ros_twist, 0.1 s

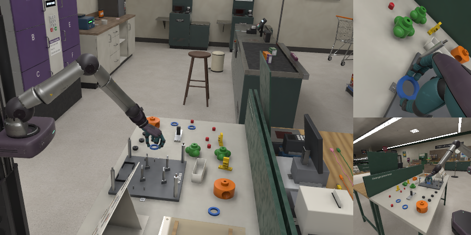R 622 277 90, 0 0 -100, 100 -1 0, 44, tips 15 17 124, 24 75 126, 6 76 125, -10 41 58, -22 41 53. Base. Camera 774 -1313 964, -2 91 -40, 100 4 4

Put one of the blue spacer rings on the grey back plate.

twist: {linear: {x: -0.043, y: -0.203, z: 0.104}, angular: {x: 0.01, y: -0.02, z: -1.12}}
gripper: {position: 0.029}
thumb: {thumb_x: 0.000, thumb_y: 0.000, thumb_z: 0.000}
index: {index_x: 0.000, index_y: 0.000, index_z: 0.000}
middle: {middle_x: 0.000, middle_y: 0.000, middle_z: 0.000}
ring: {ring_x: 0.000, ring_y: 0.000, ring_z: 0.000}
little: {little_x: 0.000, little_y: 0.000, little_z: 0.000}
cmd_vel: {linear: {x: 0.000, y: 0.000}, angular: {z: 0.00}}
